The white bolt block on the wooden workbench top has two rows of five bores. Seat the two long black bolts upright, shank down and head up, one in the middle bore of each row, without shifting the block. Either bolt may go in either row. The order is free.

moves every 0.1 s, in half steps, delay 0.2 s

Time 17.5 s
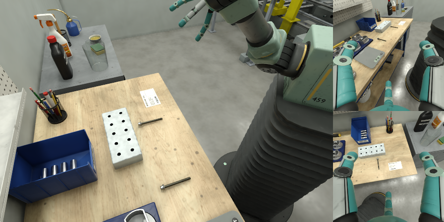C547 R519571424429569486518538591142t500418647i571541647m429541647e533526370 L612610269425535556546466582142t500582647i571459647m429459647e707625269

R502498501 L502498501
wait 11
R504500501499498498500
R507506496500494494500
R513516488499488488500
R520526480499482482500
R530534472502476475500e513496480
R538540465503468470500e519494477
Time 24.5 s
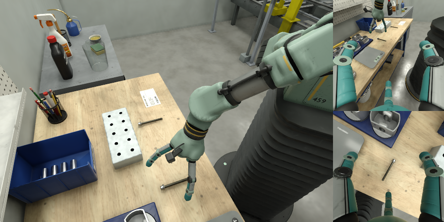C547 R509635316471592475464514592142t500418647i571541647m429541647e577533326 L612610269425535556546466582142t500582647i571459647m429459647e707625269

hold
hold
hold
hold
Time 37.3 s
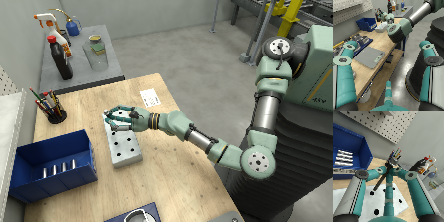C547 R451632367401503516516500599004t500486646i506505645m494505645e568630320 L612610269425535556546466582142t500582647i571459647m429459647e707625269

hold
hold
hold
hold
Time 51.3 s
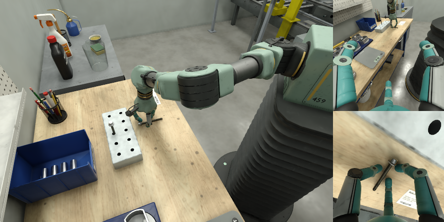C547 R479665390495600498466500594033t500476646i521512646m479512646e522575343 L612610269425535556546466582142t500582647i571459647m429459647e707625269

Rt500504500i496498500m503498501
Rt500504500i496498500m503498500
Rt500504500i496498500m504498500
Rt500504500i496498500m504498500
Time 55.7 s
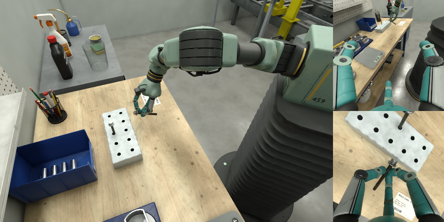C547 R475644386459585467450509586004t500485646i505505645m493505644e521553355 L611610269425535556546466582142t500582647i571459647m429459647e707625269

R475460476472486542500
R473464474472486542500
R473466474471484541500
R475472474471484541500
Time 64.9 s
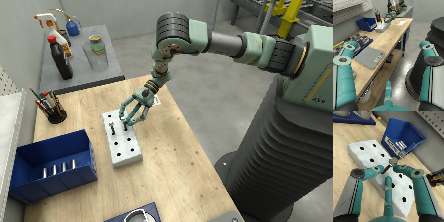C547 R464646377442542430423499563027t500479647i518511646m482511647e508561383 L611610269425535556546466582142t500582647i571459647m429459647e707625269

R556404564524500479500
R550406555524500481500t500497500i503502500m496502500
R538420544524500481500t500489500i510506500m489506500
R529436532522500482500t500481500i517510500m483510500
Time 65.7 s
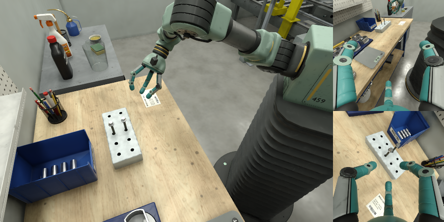C547 R478623394454569444422499563076t500453647i539523647m460523647e519543371 L611610269425535556546466582142t500582647i571459647m429459647e707625269

Rt500477499i520512499m480511499
Rt500487499
Rt500494500
Rt500499500
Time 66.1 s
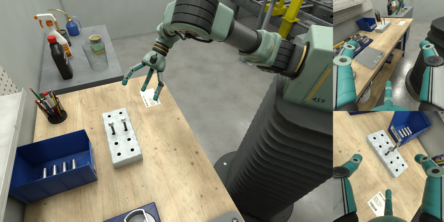C547 R478622394454570445422499563142t500421647i568539647m432539647e519543371 L611610269425535556546466582142t500582647i571459647m429459647e707625269

hold
hold
hold
hold
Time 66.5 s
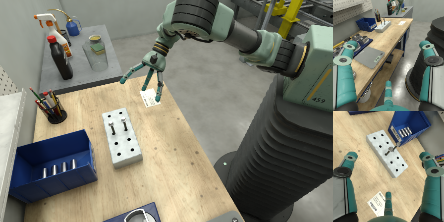C547 R478622394454570445422499563142t500418647i571541646m429541646e519543371 L611610269425535556546466582142t500582647i571459647m429459647e707625269

hold
hold
hold
hold
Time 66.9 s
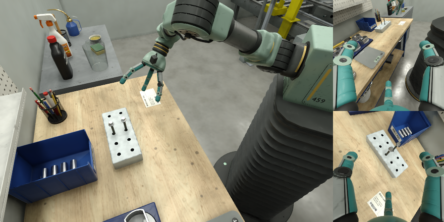C547 R478622394454570445422499563142t500418647i571541646m429541646e519543371 L611610269425535556546466582142t500582647i571459647m429459647e707625269

hold
hold
hold
hold
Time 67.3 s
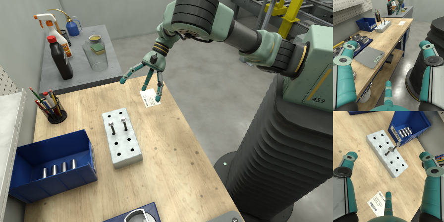C547 R478622394454570445422499563142t500418647i571541646m429541646e519543371 L611610269425535556546466582142t500582647i571459647m429459647e707625269

hold
hold
hold
hold
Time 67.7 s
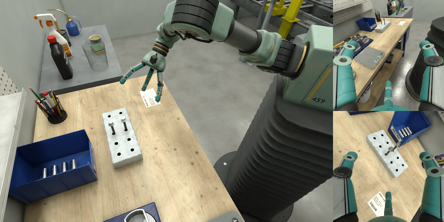C547 R478622394454570445422499563142t500418647i571541646m429541646e519543371 L611610269425535556546466582142t500582647i571459647m429459647e707625269

hold
hold
hold
hold
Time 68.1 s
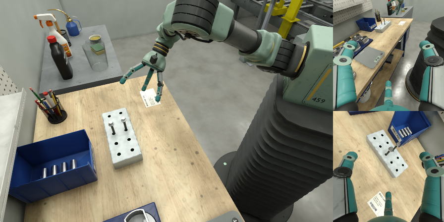C547 R478622394454570445422499563142t500418647i571541646m429541646e519543371 L611610269425535556546466582142t500582647i571459647m429459647e707625269

hold
hold
hold
hold
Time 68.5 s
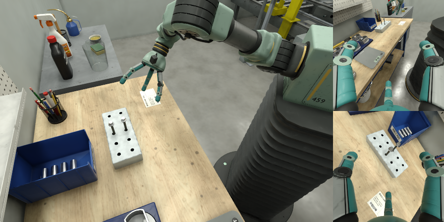C547 R478622394454570445422499563142t500418647i571541646m429541646e519543371 L611610269425535556546466582142t500582647i571459647m429459647e707625269

hold
hold
hold
hold
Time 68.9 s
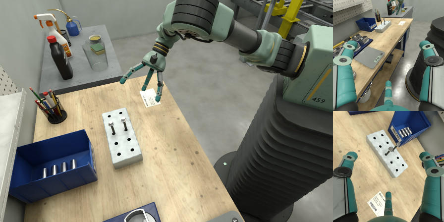C547 R478622394454570445422499563142t500418647i571541646m429541646e519543371 L611610269425535556546466582142t500582647i571459647m429459647e707625269

hold
hold
hold
hold
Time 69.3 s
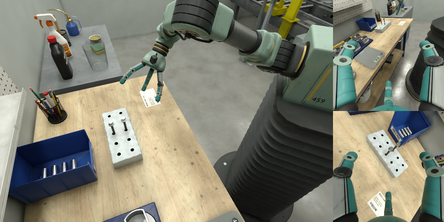C547 R478622394454570445422499563142t500418647i571541646m429541646e519543371 L611610269425535556546466582142t500582647i571459647m429459647e707625269

done
